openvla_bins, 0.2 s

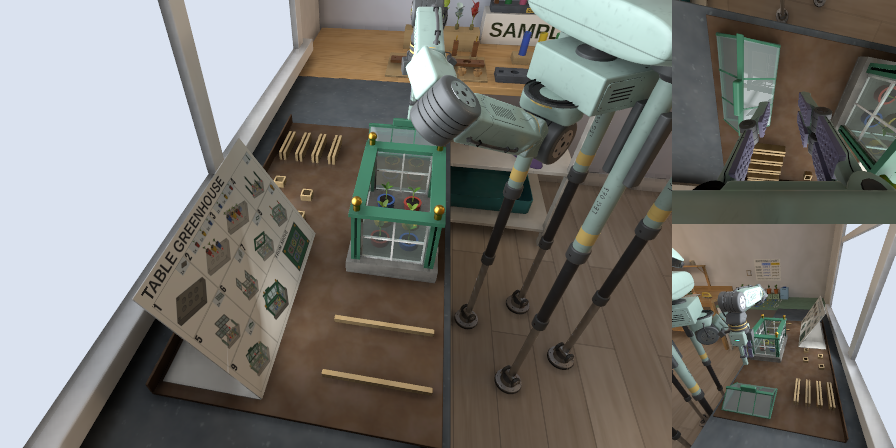R 215 -310 1130, 2 73 68, -3 68 -73, 36. Base. Camera 750, -2 -72 -69

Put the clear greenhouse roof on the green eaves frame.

124 118 162 128 139 139 76 128 128 128
